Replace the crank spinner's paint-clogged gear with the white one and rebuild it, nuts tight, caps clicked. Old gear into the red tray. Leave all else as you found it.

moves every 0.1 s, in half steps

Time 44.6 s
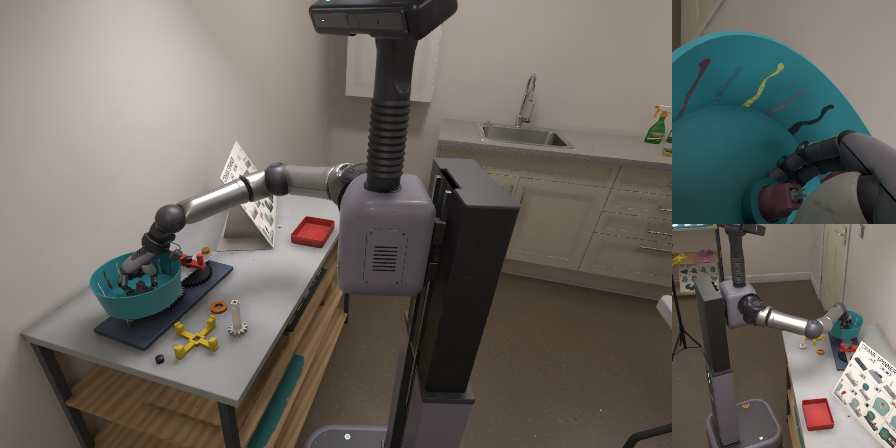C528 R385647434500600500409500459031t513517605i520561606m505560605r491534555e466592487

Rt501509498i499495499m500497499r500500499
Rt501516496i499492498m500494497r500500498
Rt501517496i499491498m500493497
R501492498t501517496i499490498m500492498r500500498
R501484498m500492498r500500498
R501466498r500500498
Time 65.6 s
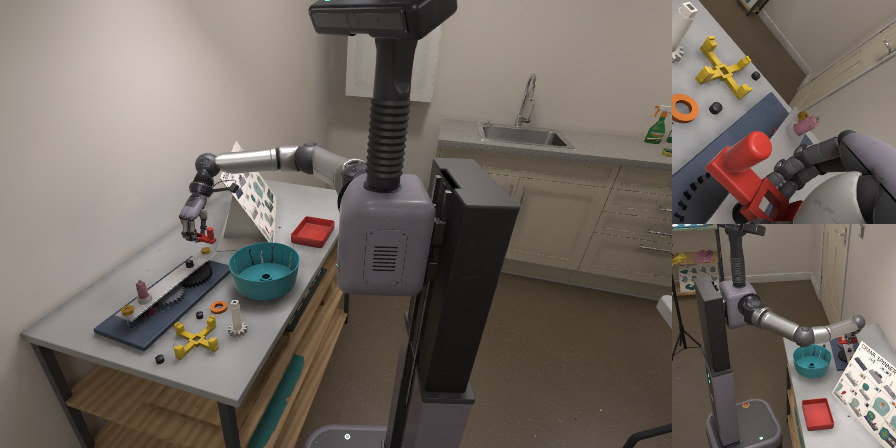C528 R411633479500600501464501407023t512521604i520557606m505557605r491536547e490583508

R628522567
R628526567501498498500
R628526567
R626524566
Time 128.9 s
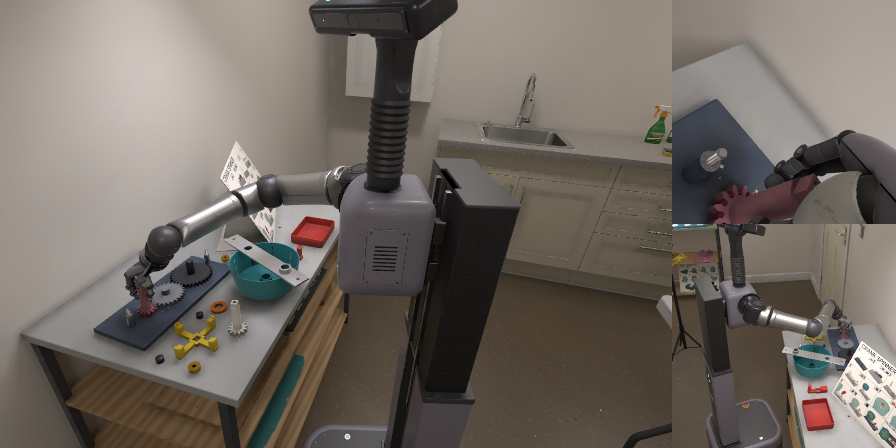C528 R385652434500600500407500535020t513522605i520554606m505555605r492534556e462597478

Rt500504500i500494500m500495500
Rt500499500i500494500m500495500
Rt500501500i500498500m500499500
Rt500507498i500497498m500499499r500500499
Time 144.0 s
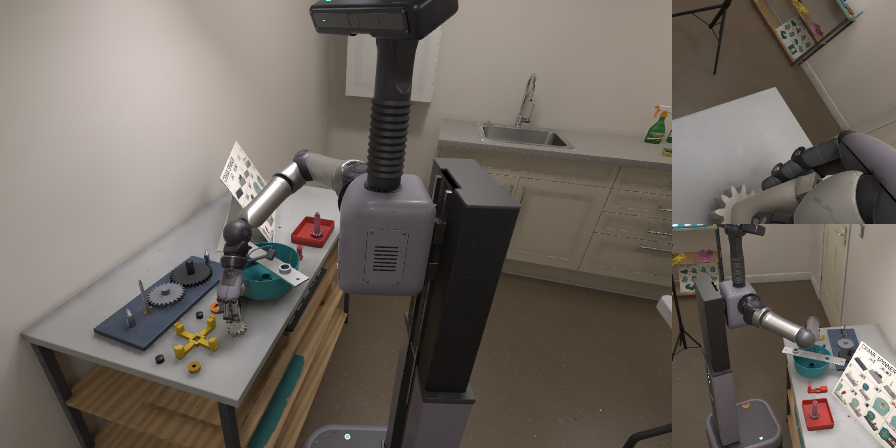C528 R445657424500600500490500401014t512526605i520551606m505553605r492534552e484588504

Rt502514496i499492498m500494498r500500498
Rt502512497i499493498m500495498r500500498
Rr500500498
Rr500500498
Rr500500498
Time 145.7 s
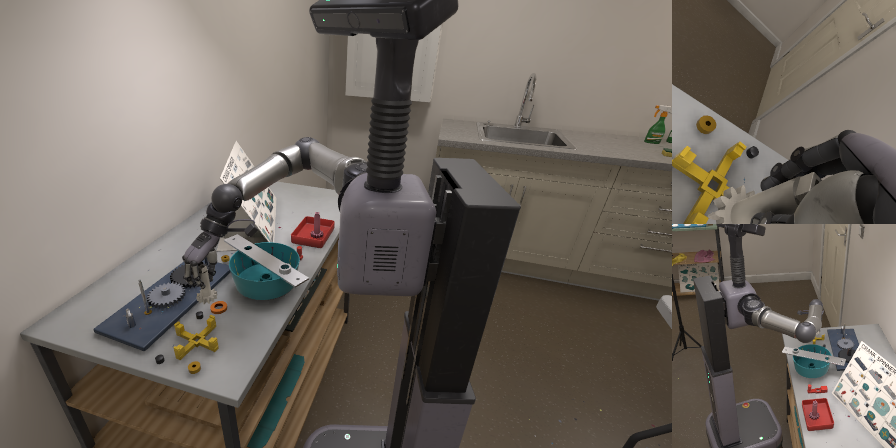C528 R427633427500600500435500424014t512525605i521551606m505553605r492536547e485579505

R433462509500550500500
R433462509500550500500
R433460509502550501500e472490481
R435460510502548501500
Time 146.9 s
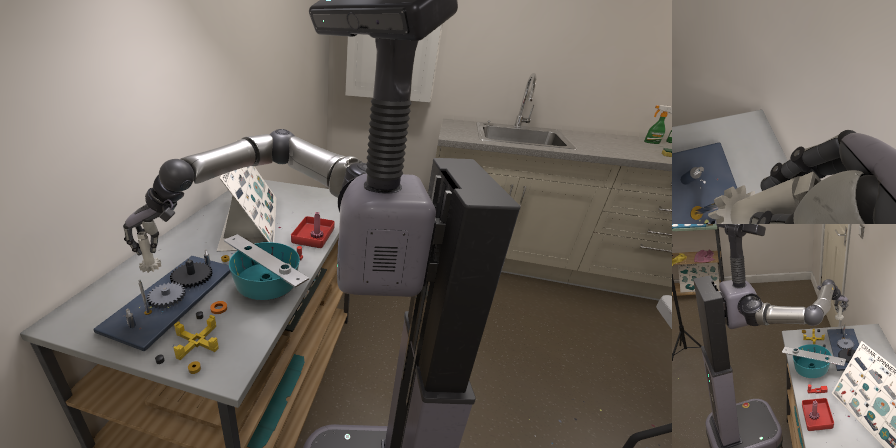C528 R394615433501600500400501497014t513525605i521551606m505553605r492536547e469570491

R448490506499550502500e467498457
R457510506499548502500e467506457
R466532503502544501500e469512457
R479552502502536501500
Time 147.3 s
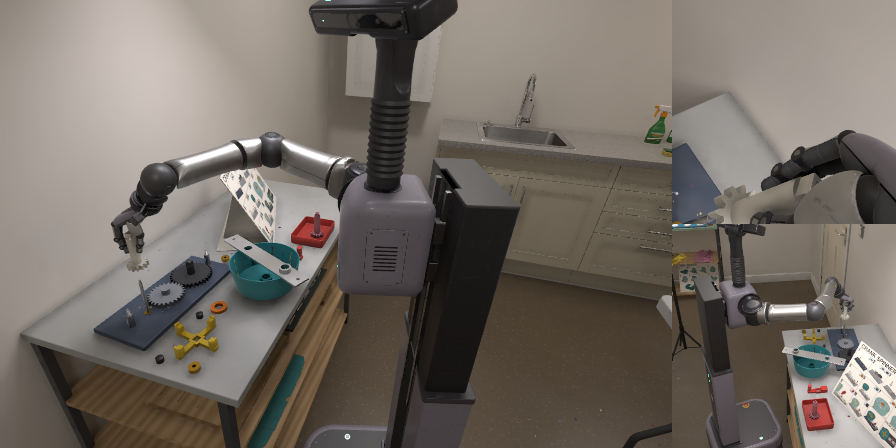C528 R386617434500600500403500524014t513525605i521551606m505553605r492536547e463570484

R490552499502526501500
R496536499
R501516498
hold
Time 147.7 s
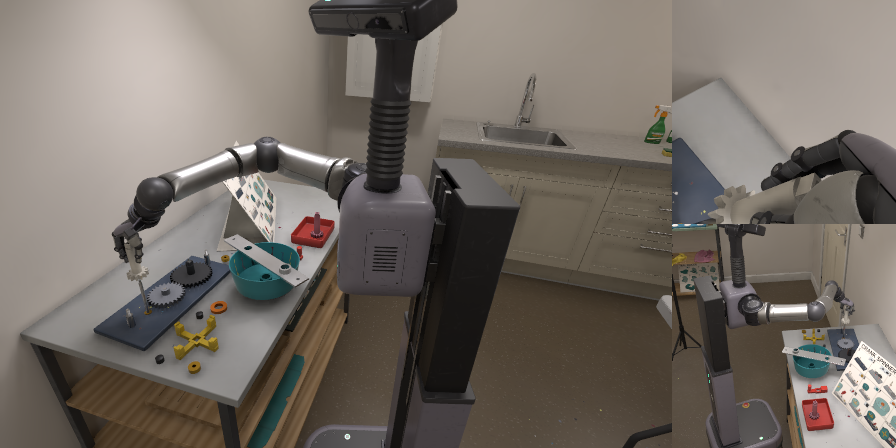C528 R385623434500600500405500532014t513525605i521551606m505553605r492536547e461573481

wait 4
R502496499
hold
hold
R500504494504514495500
R495512488507528492500
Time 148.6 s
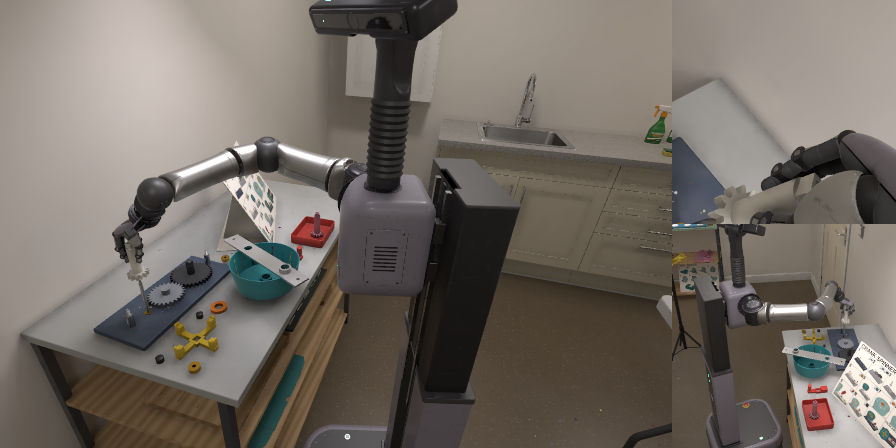C528 R385623434500600500405500532014t513525605i521551606m505553605r492536547e461573480

R492520485508526488500
R491524487508516488500
R495520494505506491500
R499514498
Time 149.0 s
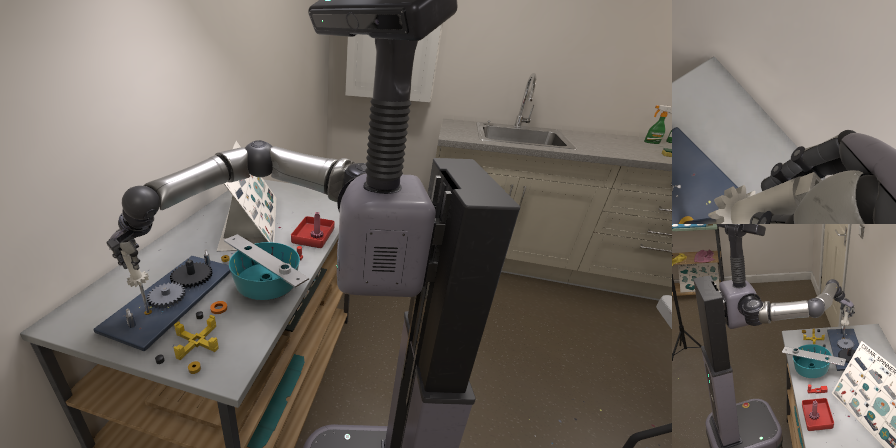C528 R384627432507600504410505544014t513525605i521551606m505553605r492536547e457573473

R502506499
R504502499
R506500500
hold
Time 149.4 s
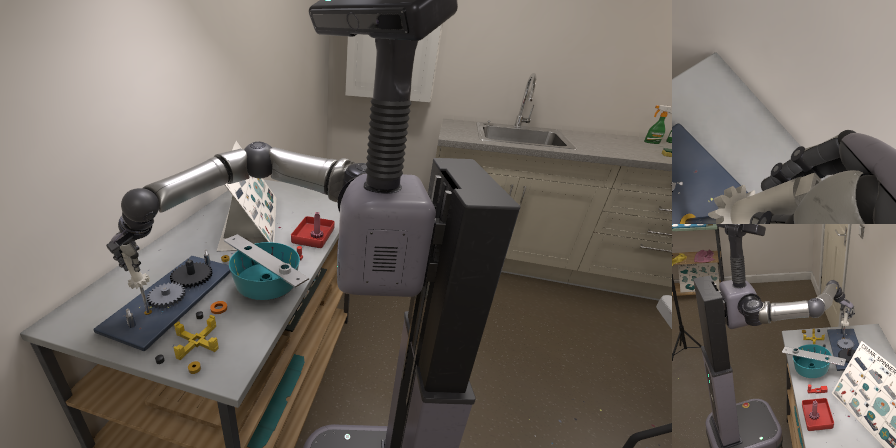C528 R384628433508600504411506545014t513525605i521551606m505553605r492536547e457574473

R508498502498500506500
R508498502497500510500
R510502503494500515500
R508504500494500515500
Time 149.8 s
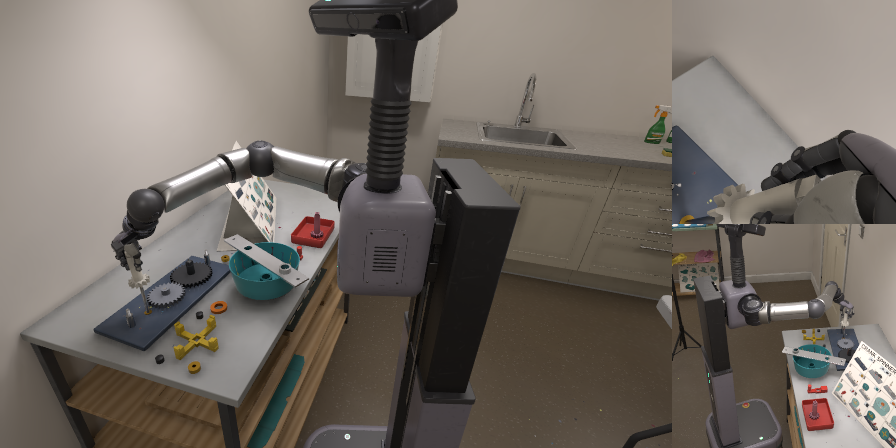C528 R385628433504600503410502544014t513525605i521551606m505553605r492536547e458574475

R506504500495500511500e510514522
hold
Rt503515496m500494498
Rt503516495i498491497
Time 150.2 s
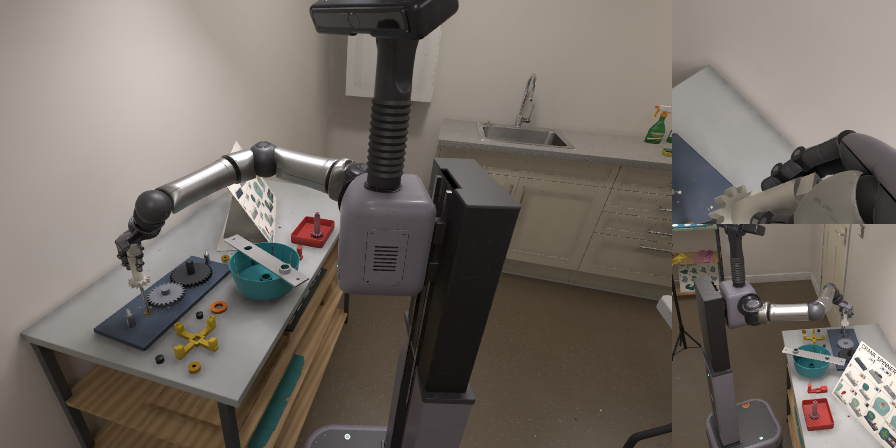C528 R385629433499600500410499544014t513525605i521551606m505553605r492536547e459575478

Rt503517495m500493497
hold
R502498499
R502488499
R502482499
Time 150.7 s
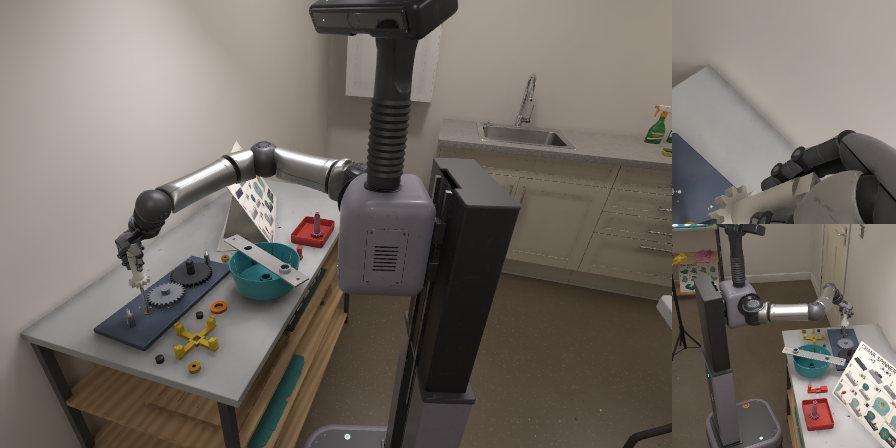C528 R385628433499600500410499544014t513525605i521551606m505553605r492536547e459575478

Rt502512497i498493498m500496499
hold
hold
hold
R503502490511498505500
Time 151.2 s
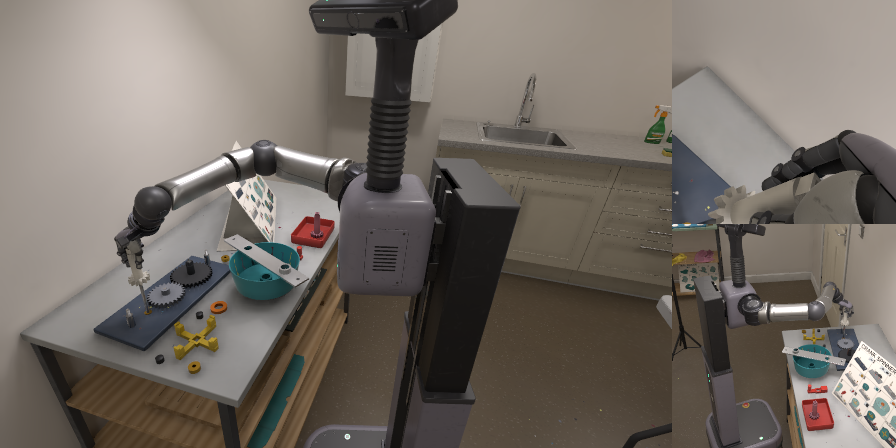C528 R386627433499600500410499545014t513525605i520551606m506553605r492536547e459574478

R506506485518498509500
R507510483518498509500
R505508489
R503506497
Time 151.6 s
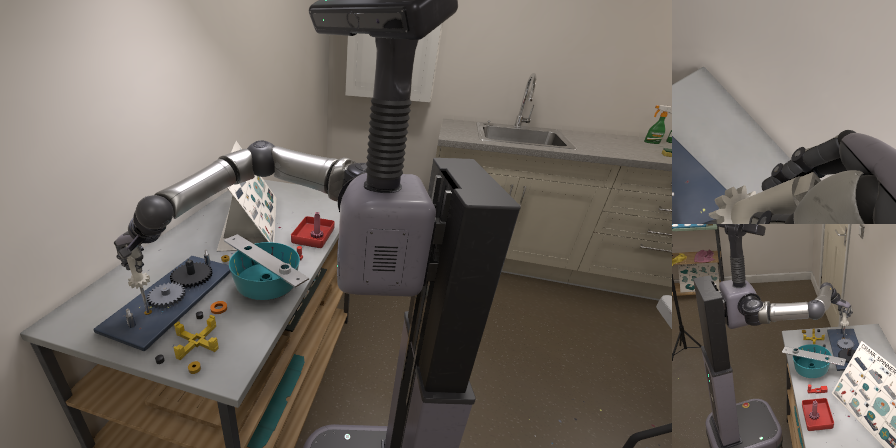C528 R386628432495599509410492543014t513525605i520551606m506553605r492536547e458574476

R500502500
R499500502
R499498502
R499498504496500499500
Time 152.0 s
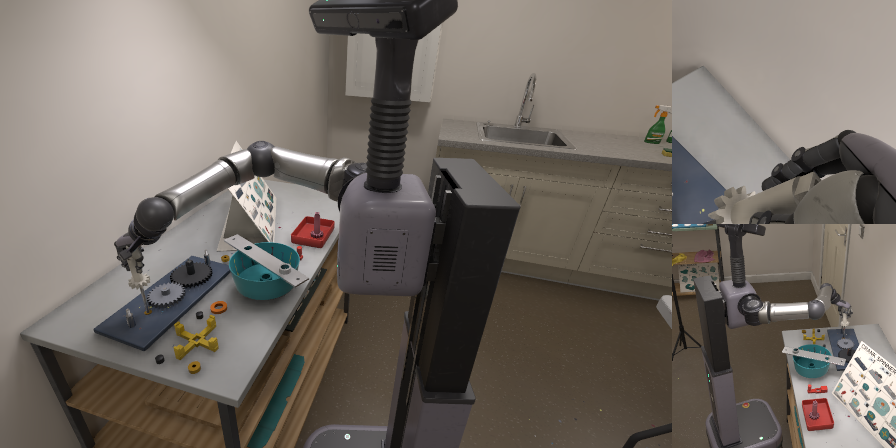C528 R386629432495599509410491543014t513525605i520551606m506553605r492536547e458574476

R499498504490500497500
R498500506485500494500
R498502506485500494500
R501502504489500495500
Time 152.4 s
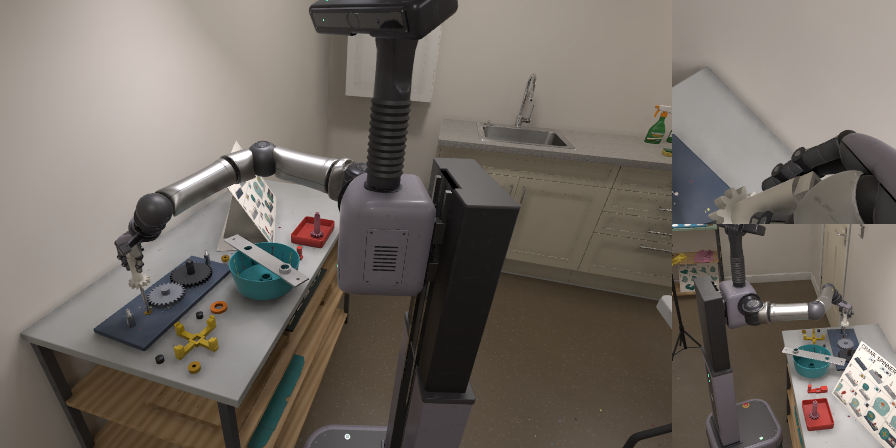C528 R385629433497600503410497544014t513525605i520551606m506553605r492536547e459575477

R502502501
hold
hold
Rt501512497m500495498
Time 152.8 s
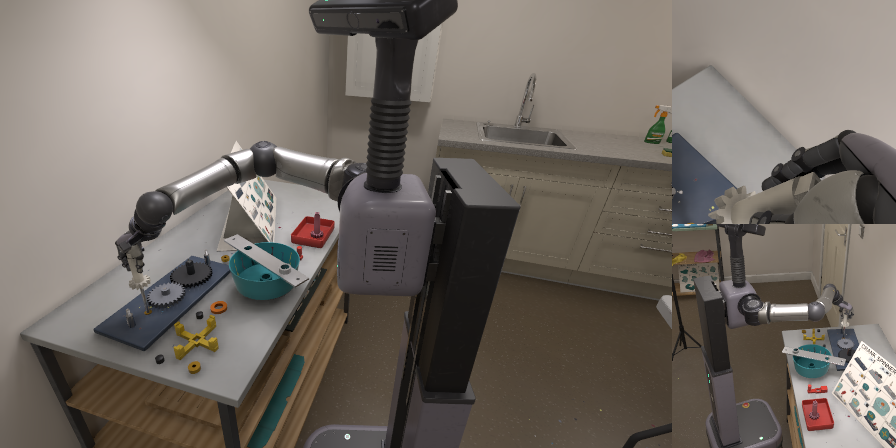C528 R385629433499600500410499544014t513525605i520551606m506553605r492536547e459575478

hold
R502510499
R502534499
R502558499
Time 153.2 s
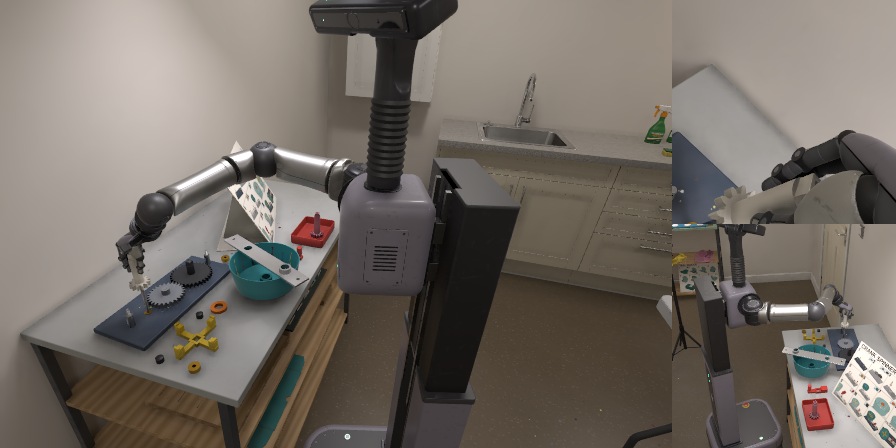C528 R385631433499600500410499544014t512525605i520551606m506553605r492536547e459576478

R501572498e495536494
R501576498
R501572498
R503560497
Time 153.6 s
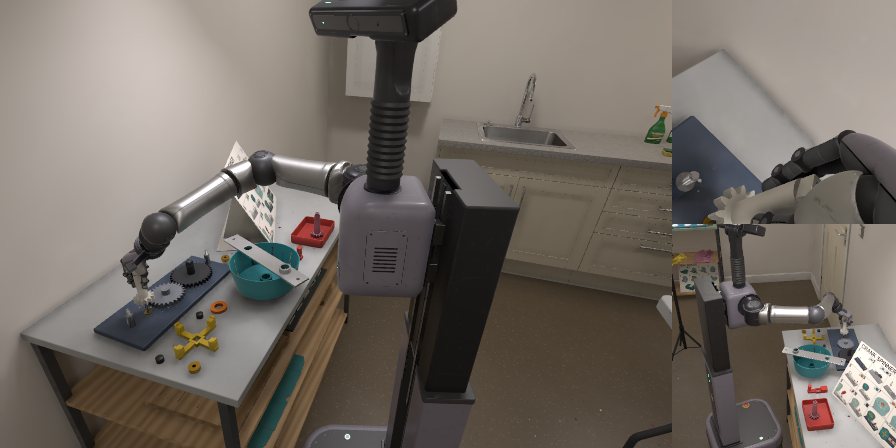C528 R385643433499600500410499544014t512525605i520551606m506553605r492536547e458581477

R503544497
R503532497
R501526498
R501520498
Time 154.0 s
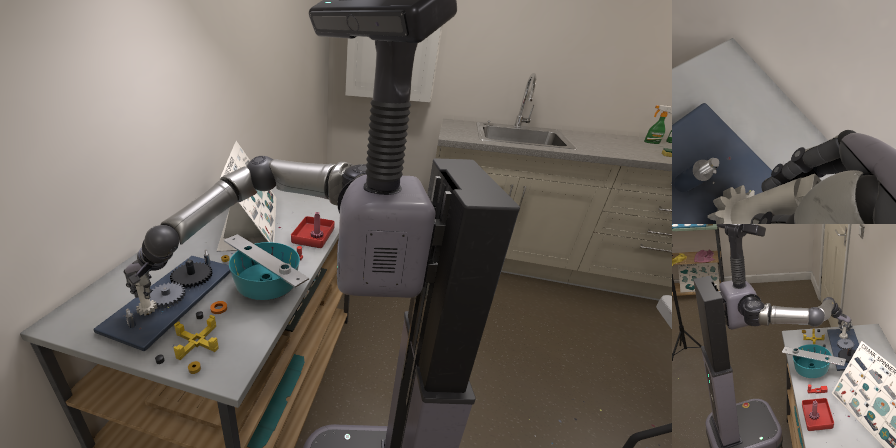C528 R385650433499600500410499544014t512525605i520551606m506553605r492536547e458584475

hold
Rt503513496i499494498
hold
hold
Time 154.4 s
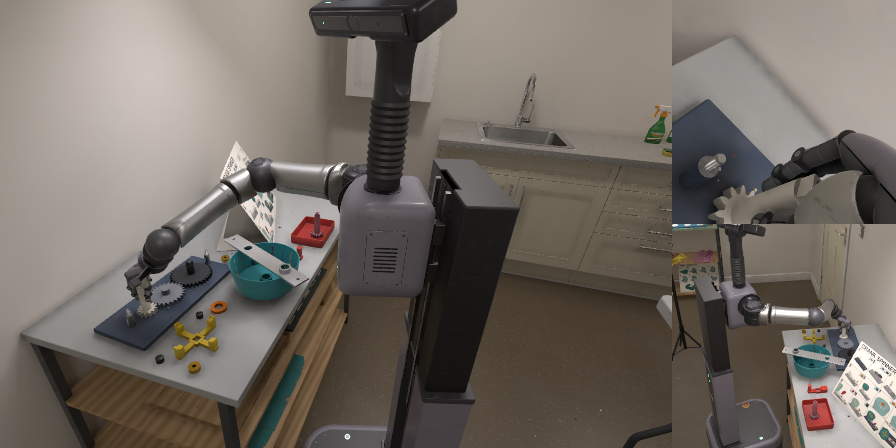C528 R385652433499600500410499544014t512525605i520551606m506553605r492536547e458585475

R503498497t501506499i500497499m500497499
Rt499500500i500499500m500499500
Rt500498500i500501500m500501500
R501498498500498500500t500497500i499503500m500503500
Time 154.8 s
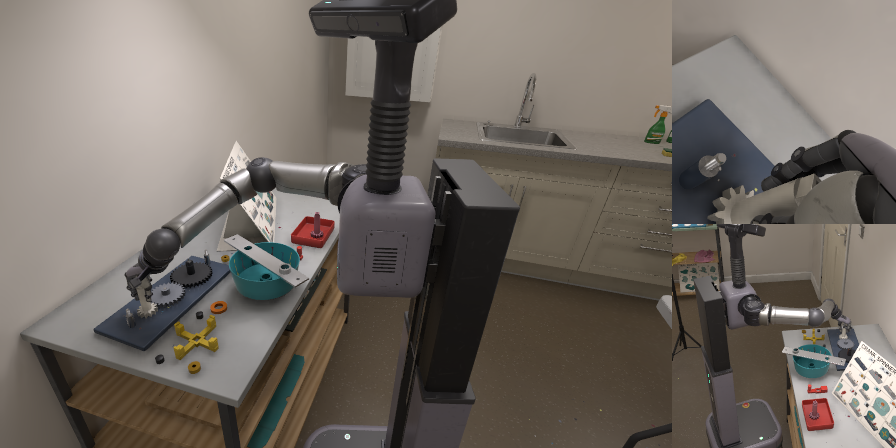C528 R385652433499600500410499544017t511524605i520552606m506554606r492536547e458585475

Rt501496500i499504500m500504500
Rt501493500i499509500m500508500r500499502
R502498499t501492499i500510499m500509499r500499504
Rm500506499r500499504
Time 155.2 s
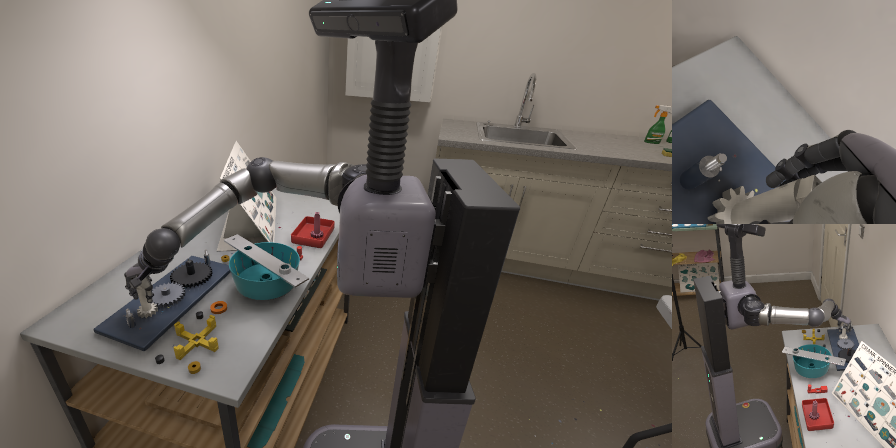C528 R385652433499600500410499543031t512518605i519560606m506562605r492535548e458585475

Rr500499505
Rt500499500m499500500r500499505
R501482498500498500500
R501452498500492500500e506486514
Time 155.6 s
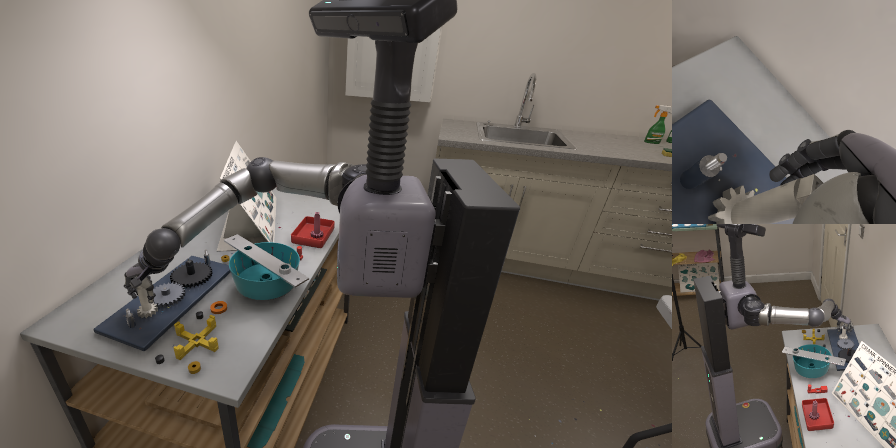C528 R385651433499600500410499543037t512514604i520564605m505564605r492534554e458584475

R506420502500484500500t500492500i500509500m500509500r500500501
R517402505500474500500t500487500i500514500m500514500
R536410519500466500500
R562440531500458500500
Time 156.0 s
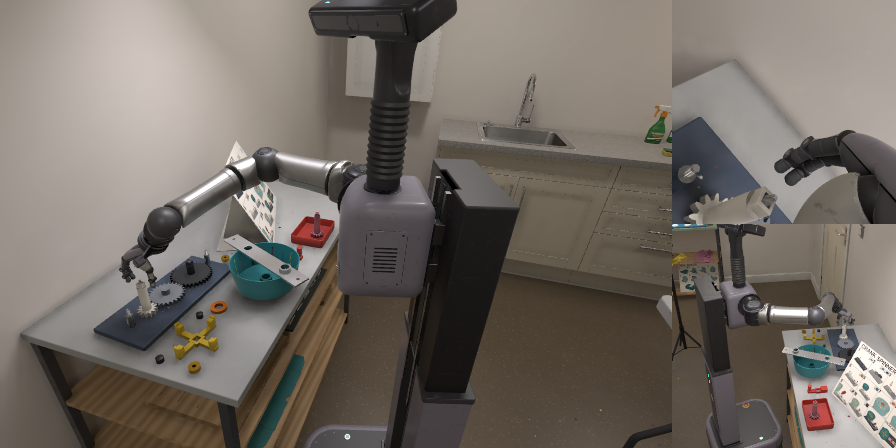C528 R387638434499600500405499531059t512504605i520576605m505576605r492534555e461578482

R585472544500454500500
R600490550500452500500
R605498554501450498500e602504599
R607500554501450498500
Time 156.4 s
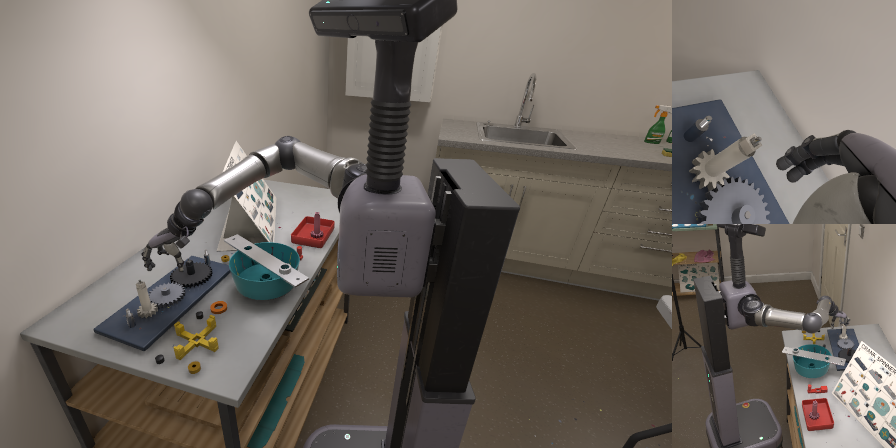C528 R402634442498600500400498505064t512501604i520578605m505578605r492534555e475576498

R607502554501450498500
R607502554500452500500
R605500554500452500500
R605500554501452498500
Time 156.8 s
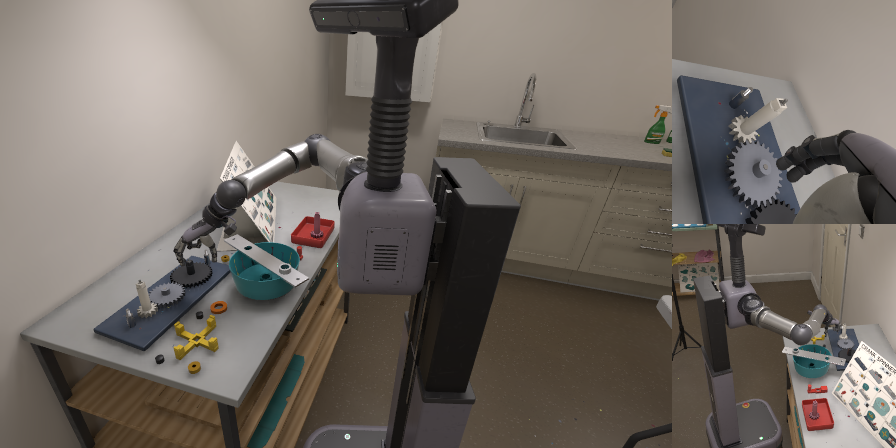C528 R419635451499600500403499477064t512501604i520578605m505578605r492534555e494577510

R605500554501450498500
R605502554501450498500
R605502554501450498500
R605502554501452498500
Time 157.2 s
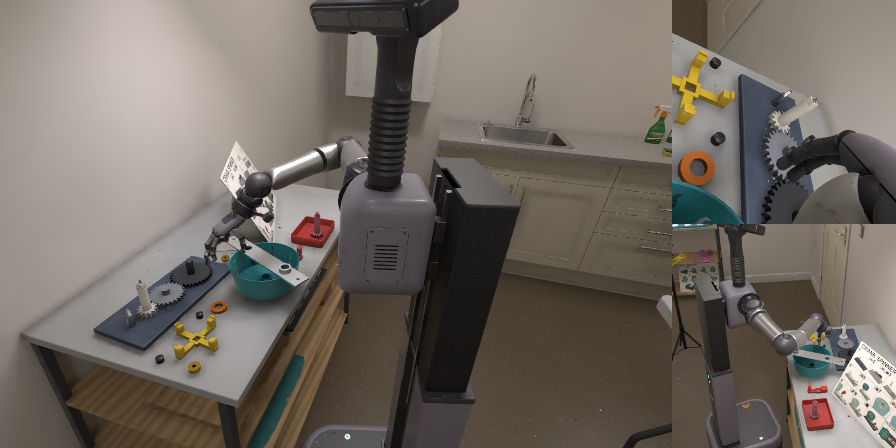C528 R436635461499600500413499451064t512501604i520578605m505578605r492534555e517580515

R603502553501452498500
R601500553501452498500
R583500543501460498500
R553500526498474499500
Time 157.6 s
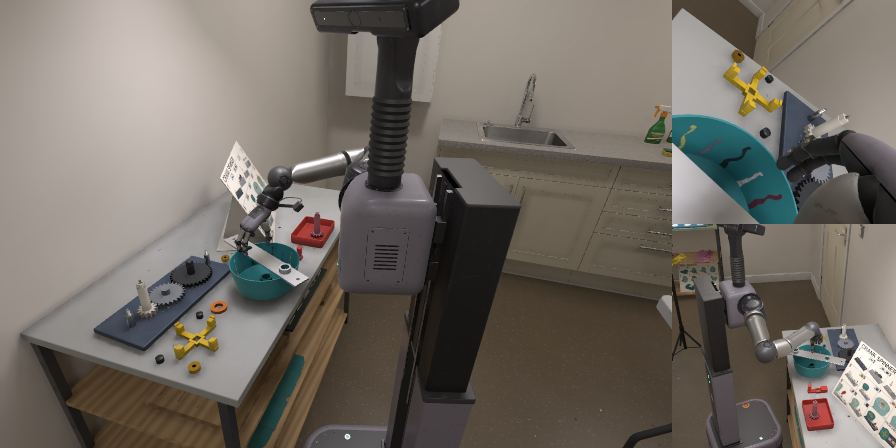C528 R453635469499600500428500430064t512501604i520578605m505578605r492534555e536584513

hold
hold
hold
R500500500501500498500
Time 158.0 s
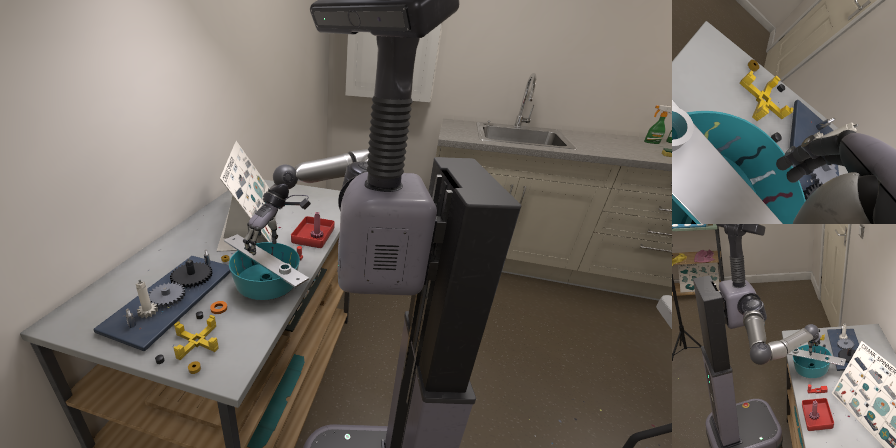C528 R456636471499600499432499426064t512501604i520578605m505578605r492534555e540585512

hold
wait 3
R497500497
hold
R496500499
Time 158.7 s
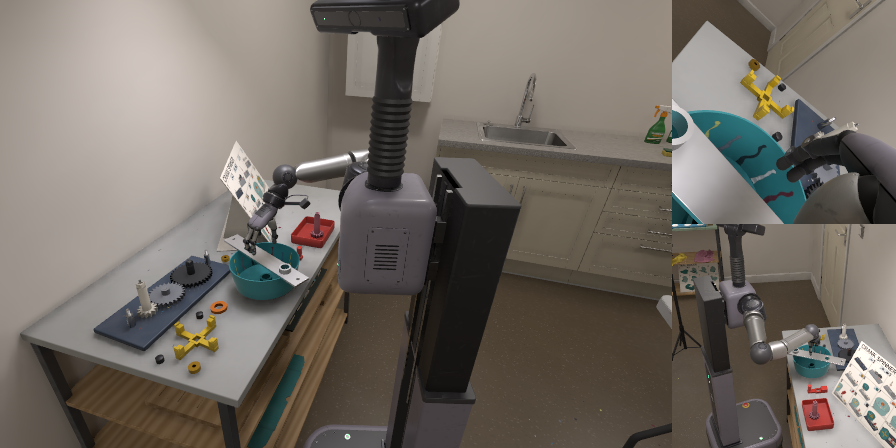C528 R456636471500600500432500426064t512501604i520578605m505578605r492534555e539584513

hold
hold
hold
R501520498
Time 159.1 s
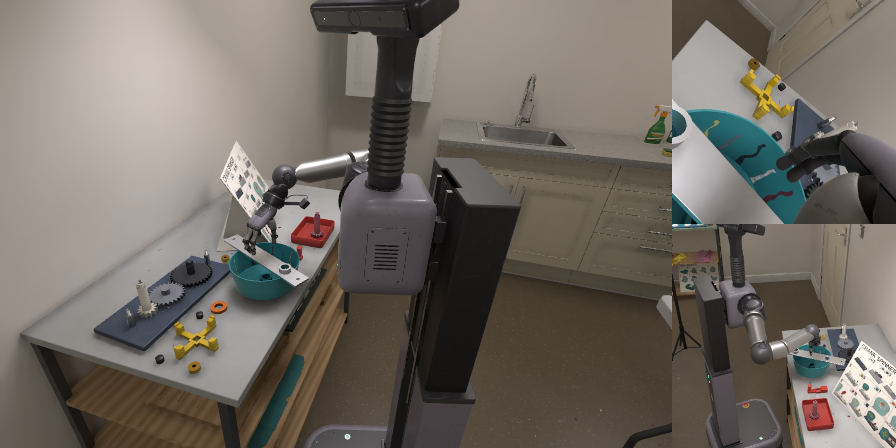C528 R455636471500600500432500426064t512501604i520578605m505578605r492534555e539584513

R501540498502500501500
R501556498
R501554498
R501538498
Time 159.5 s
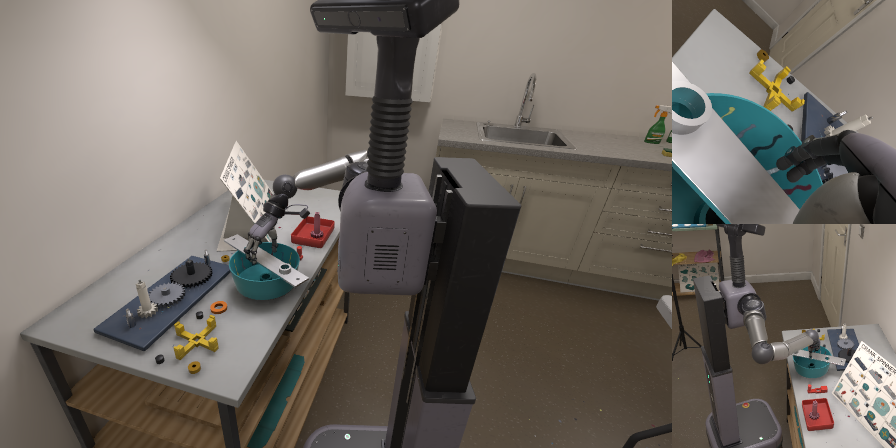C528 R455644471500600500432500426064t512501604i520578605m505578605r492534555e538584513

R501520498
hold
Rt500504500i500494500m500496500
Rt500505500m500495500
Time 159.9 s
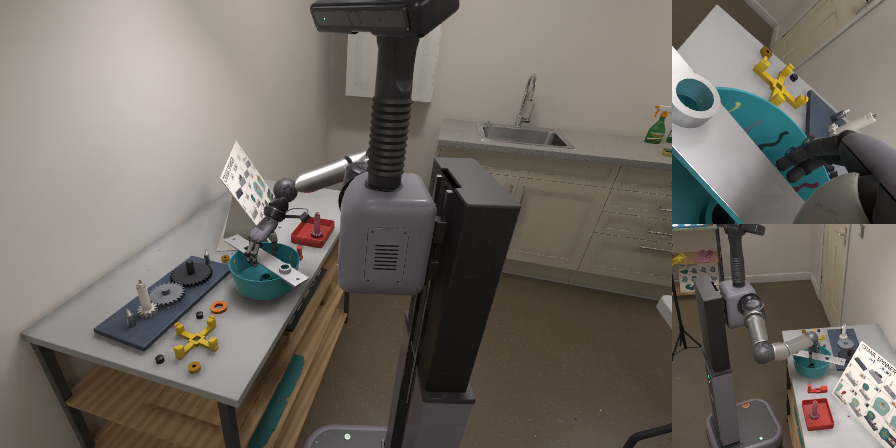C528 R456646471500600500432500426060t512503604i520575605m505576605r492534555e537584513

Rt500505500i500494500m500495500
Rt500505500i500494500m500495500
Rt500505500i500494500m500495500
Ri500498500m500495500
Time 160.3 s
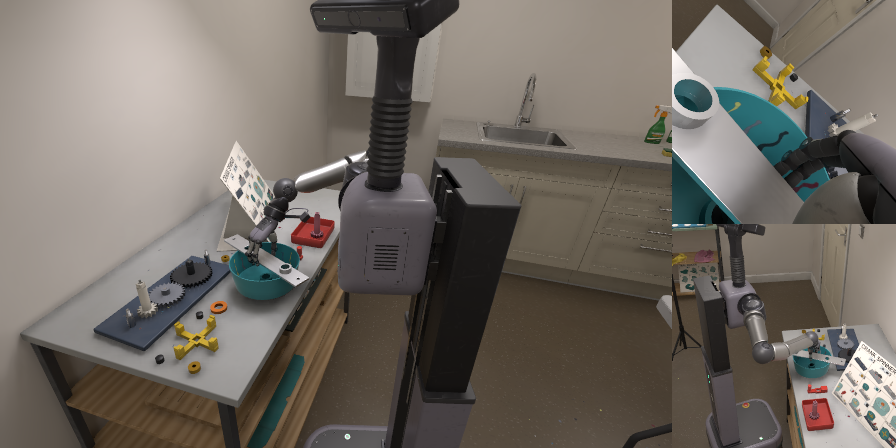C528 R456646471500600500432500426048t512508604i520569605m505570605r492534555e537584513

Rt500504500i500501500m500495500
Rt500501500i500499500m500500501
Rt501507500i500495500m500498500r500500499
Rt501514499i500492500m500494499r500500498
Rt501518498i499491500m500491498
Rr500500497
Rt501518497i499490499m500491498
Rr500500498
Rr500500498
Rr500500498
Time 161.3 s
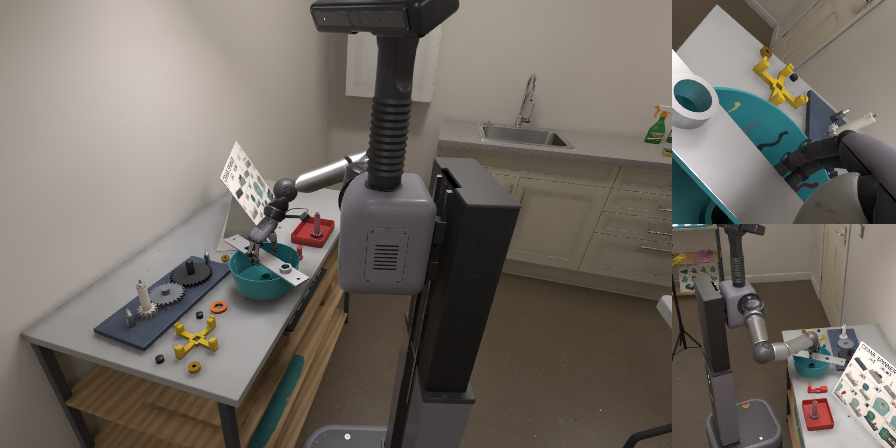C528 R456646471500600500432500426045t512510605i520568606m505568605r492534550e537584513

hold
R499484498500502500500r500500498
R497456497500508500500
R485430494500516500500
R470418489500528500500r500501499
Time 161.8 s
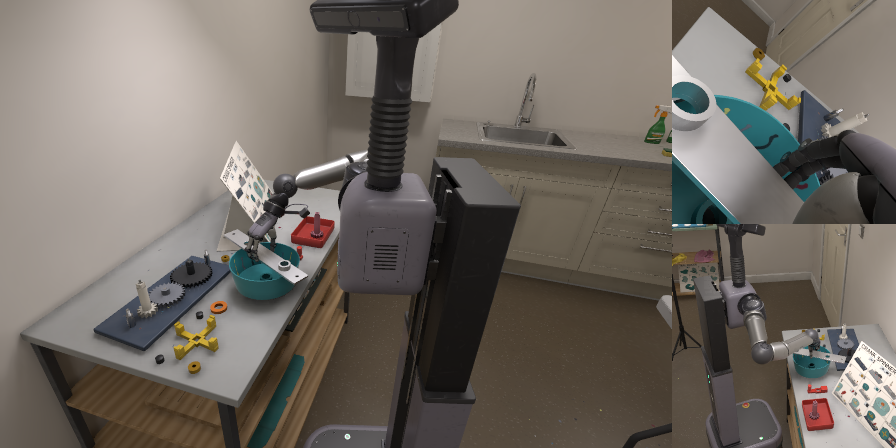C528 R455641471500600500430500429045t512510605i520568606m505568605r492534549e538584513

R450424485500536500500
R431440480500544500500
R414458475500546500500
R404470472500548500500r500501499
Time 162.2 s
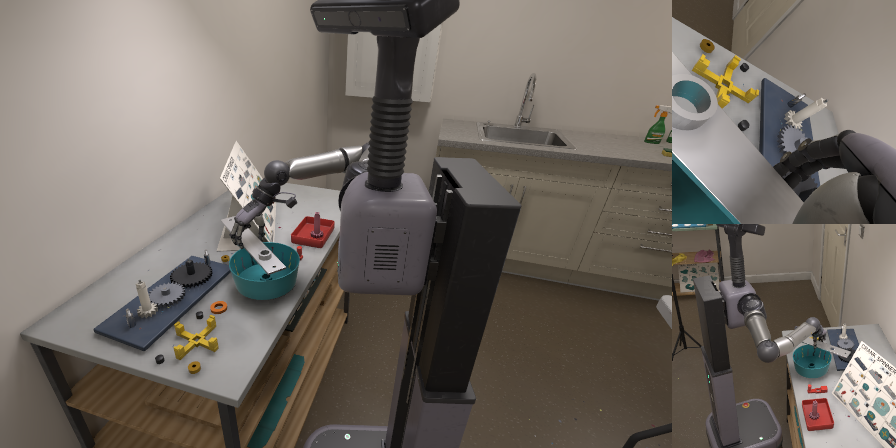C528 R445630469500600500416501446045t512510605i520568606m505568605r492535548e530583514

R398476470499548502500
R396478470499548502500
R396480470499548502500
R396480470499548502500e383480480
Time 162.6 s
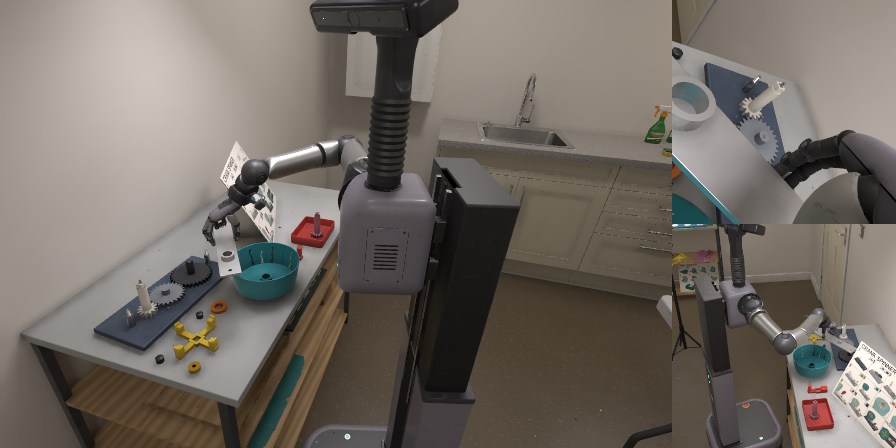C528 R428627464500600500404500471045t512510605i520568606m505568605r492536547e512578515

R396480470499548502500
R396480470500548500500
R398480470502548501500
R400482471502548501500
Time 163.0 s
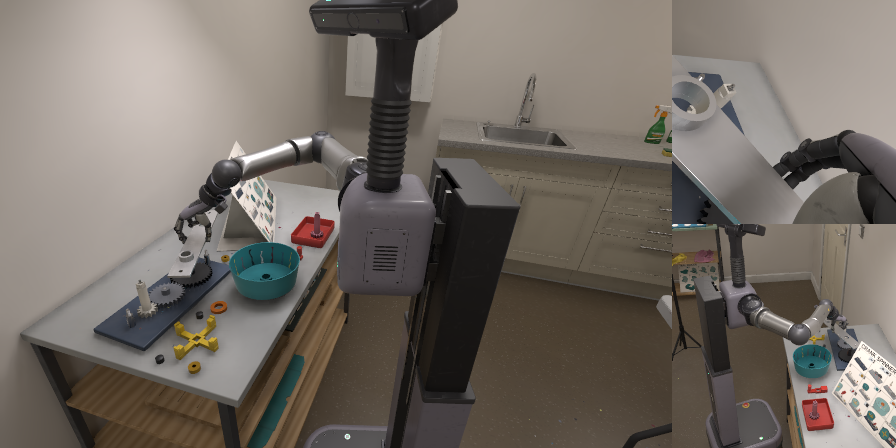C528 R413625460501600500400501494045t512510605i520568606m505568605r492536547e492575509

R406492472501548502500
R417506476501548502500
R435532479499544502500e428512448
R456558485499538502500
